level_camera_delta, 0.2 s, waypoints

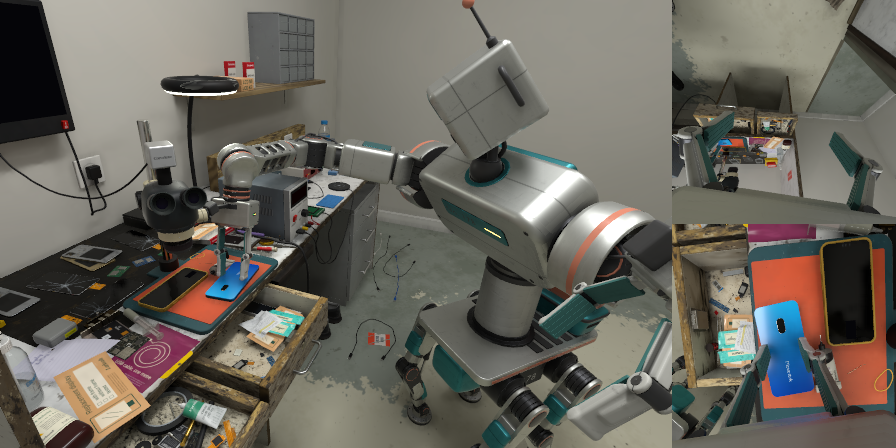R -242 508 788, -7 97 -25, -97 -1 23, 48. L 235 284 275, -53 84 6, -35 -16 -92, 144. Camera 654, 1 43 90, 100 -3 0

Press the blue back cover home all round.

R500500500500500500500 L480503532496523522500
